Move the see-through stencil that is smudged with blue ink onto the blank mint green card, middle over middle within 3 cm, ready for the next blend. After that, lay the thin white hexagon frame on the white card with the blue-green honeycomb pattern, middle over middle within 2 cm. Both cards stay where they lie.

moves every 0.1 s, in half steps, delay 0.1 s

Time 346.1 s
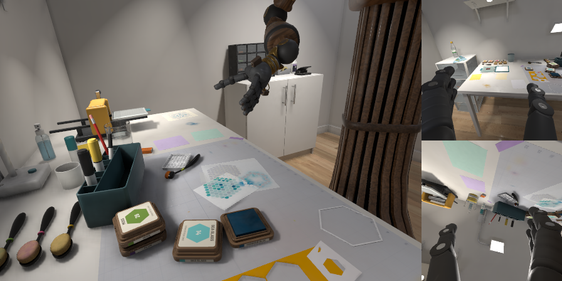C521 R518535427418550470549532419126t500425645i523574647m500574647r477574647e576471522 L663509274416507447449518584126t500576645i523426647m500426647r477426647e739496386

hold
R504502495495502496500
R510504485488506491500
R518508471478512485500
R527512459467516480500
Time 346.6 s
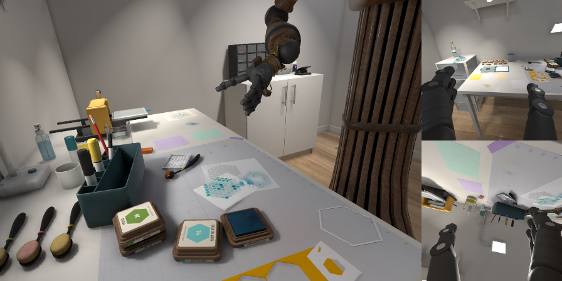C521 R519536425420552470548525416126t500425645i523574647m500574647r477574647e577472521 L663509274416507447449518584126t500576645i523426647m500426647r477426647e739496386

R534516451462520474500
R536516447460524470500
R535516445459526468500
R534518443460526467500
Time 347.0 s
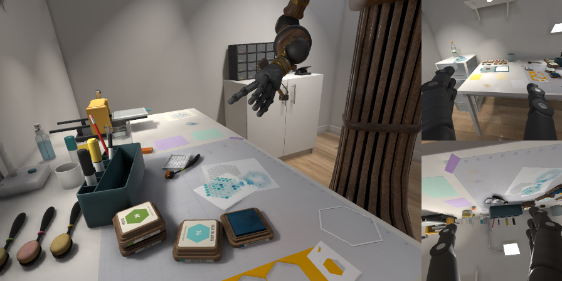C521 R527540414425558467534490406126t500425645i523574647m500574647r477574647e587482515 L663509274416507447449518584126t500576645i523426647m500426647r477426647e739496386

R536520442462528466500
R537518444462528466500
R535520448464530465500
R529526451467532466500
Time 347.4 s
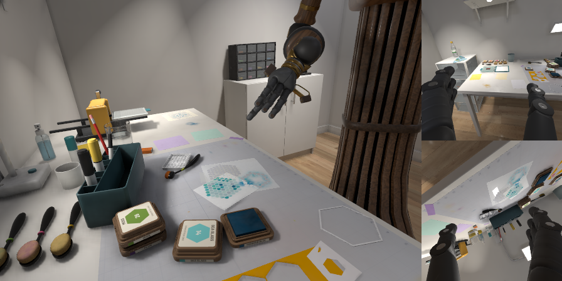C521 R535544401433565464507457410126t500425645i523574647m500574647r477574647e597491504 L663509274416507447449518584126t500576645i523426647m500426647r477426647e739496386

R521536456468534465500
R511546463473536465500
R503558473477536465500
R493568481479538464500
